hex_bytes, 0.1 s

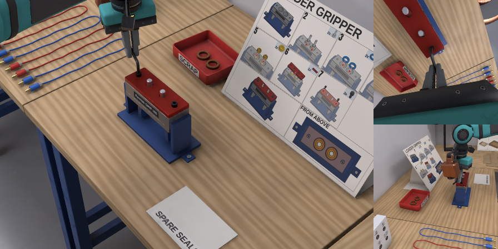R -123 795 1050, 2 100 2, -94 3 -33, 5. Camera 956, 0 70 72, 100 0 0

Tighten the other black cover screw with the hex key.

7FE7CF8017F78098E4FFF
